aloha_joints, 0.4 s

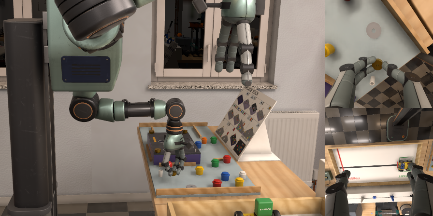R joints 28 98 125 -67 109 127, 330 -401 534, 0 0 -100, 0 100 0, 126, tips 0 -75 146, 12 74 147, -12 74 147. L joints -16 16 110 16 -93 48, 329 302 56, 0 0 -100, -74 -68 0, 12, tips 0 14 143, 12 -14 146, -12 -16 146. Torso joints 906. Base. Camera 101 -1175 649, 12 97 -23, 99 -12 2
[-0.282, 0.279, 1.920, 0.271, -1.627, 0.836, 0.10, 0.000, 0.014, 0.143, 0.012, -0.014, 0.146, -0.012, -0.016, 0.146, 0.492, 1.703, 2.186, -1.172, 1.896, 2.219, 1.00, 0.000, -0.075, 0.146, 0.012, 0.074, 0.147, -0.012, 0.074, 0.147, 0.906, 0.000, 0.000, 0.000]

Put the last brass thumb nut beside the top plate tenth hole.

[-0.148, 0.483, 1.786, 0.483, -1.617, 1.684, 0.00, 0.000, -0.014, 0.127, 0.012, 0.010, 0.134, -0.012, 0.009, 0.134, 0.499, 1.693, 2.187, -1.175, 1.906, 2.223, 1.00, 0.000, -0.075, 0.146, 0.012, 0.074, 0.147, -0.012, 0.074, 0.147, 0.906, 0.000, 0.000, 0.000]
